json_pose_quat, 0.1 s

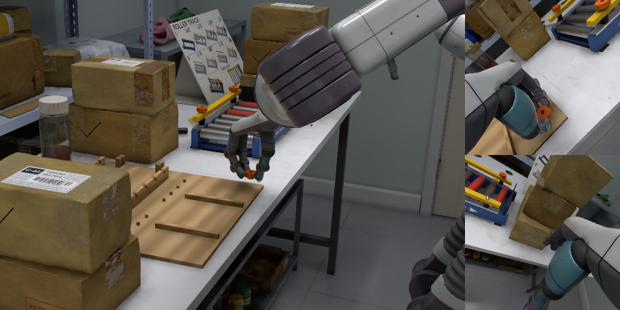R 304 -562 167, 0 0 -100, 94 -34 0, 119, tips 21 -14 152, 30 130 154, 6 130 155. L 508 107 52, 0 0 -100, -94 33 0, 20, tips 21 -37 153, 34 -78 155, 9 -76 154. Base. Camera 146 1513 617, 26 -90 -34, -96 -29 3
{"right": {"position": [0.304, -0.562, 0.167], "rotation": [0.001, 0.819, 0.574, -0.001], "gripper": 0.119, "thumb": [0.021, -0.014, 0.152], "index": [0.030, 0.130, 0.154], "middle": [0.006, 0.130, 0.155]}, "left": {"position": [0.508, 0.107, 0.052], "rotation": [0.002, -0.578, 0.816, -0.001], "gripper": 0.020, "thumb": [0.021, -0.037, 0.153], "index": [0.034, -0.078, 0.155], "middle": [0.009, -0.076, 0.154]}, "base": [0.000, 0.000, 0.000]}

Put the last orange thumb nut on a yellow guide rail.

{"left": {"position": [0.508, 0.105, 0.093], "rotation": [0.002, -0.581, 0.814, 0.000], "gripper": 0.005, "thumb": [0.022, -0.047, 0.151], "index": [0.033, -0.073, 0.153], "middle": [0.009, -0.072, 0.153]}}
